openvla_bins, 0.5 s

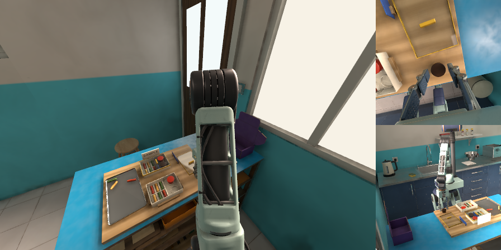R 77 282 741, 0 86 51, 88 -24 42, 54. Base. Camera 687, 0 -86 -51

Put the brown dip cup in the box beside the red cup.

128 129 128 128 130 129 76 128 128 128
